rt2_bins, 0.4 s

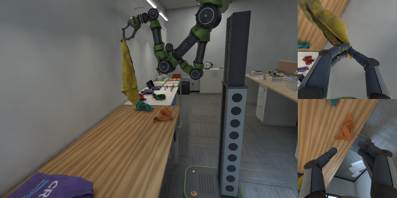R 440 -265 1216, 0 0 -100, -86 -51 0, 51, tips 0 -35 146, 12 33 147, -12 33 147. L 623 146 1523, 67 1 -74, 64 51 58, 0, tips 0 8 144, 12 -4 147, -12 -6 145. Base. Camera 171 1290 1411, 25 -93 -27, -97 -25 -6

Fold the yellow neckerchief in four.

0 128 128 128 128 128 128 152 128 128 128 128 128 128 128 128 128 127 128 128 128 128 128 255 128 128 128 128 128 128 128 128 128 128 128 128
